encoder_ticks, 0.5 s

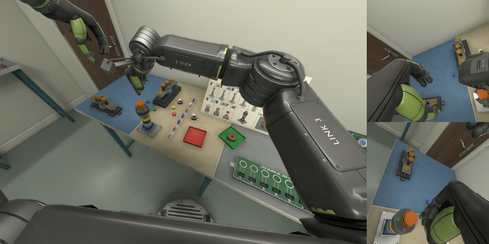R joints 102 -10 -88 66 -98 61 -148, 489 230 236, 1 2 -100, 65 76 2, 0, tips 23 45 82, 17 48 125, 6 44 78, -10 40 68, -23 38 62. L joints 145 60 -115 99 -83 79 -144, 482 320 382, 0 0 -100, -100 1 0, 44, tips 16 -17 124, 23 -76 125, 6 -76 125, -10 -40 66, -21 -39 60. Torso joints 431. Base. Head 6 50. Camera 99 11 545, 63 6 -77, 10 -99 0
3207,1935,1045,2802,934,2740,362,0,23,45,82,17,48,125,6,44,78,-10,40,68,-23,38,62,3694,2734,734,3174,1105,2944,406,44,16,-17,124,23,-76,125,6,-76,125,-10,-40,66,-21,-39,60,431,0,0,2048,2114,2622

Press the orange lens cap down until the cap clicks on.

3188,1988,1005,2943,796,2647,514,0,21,44,80,17,48,124,6,44,74,-10,40,67,-22,39,60,3694,2734,734,3174,1105,2944,406,44,15,-17,124,23,-76,125,6,-77,125,-10,-40,65,-21,-39,60,431,0,0,2048,2113,2622
